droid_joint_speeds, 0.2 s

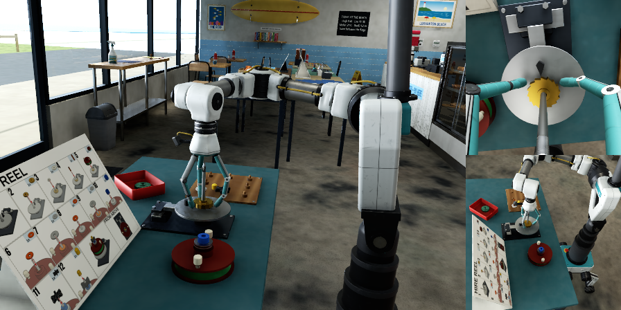R joints 101 20 -93 96 -86 88 14, 483 45 75, 0 0 -100, -47 -88 0, 65, tips 0 -39 199, 33 20 199, -34 20 199. Torso joints 266. Base. Camera 105 1030 540, 28 -92 -29, -95 -30 5

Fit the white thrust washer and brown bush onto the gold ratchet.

[0.03, 0.00, 0.02, 0.01, 0.03, 0.02, 0.01, 0.62, 0.000, 0.000, 0.000, 0.000, 0.000, 0.000, 0.000, 0.000, 0.000, 0.000, 0.000, 0.000, 0.00]
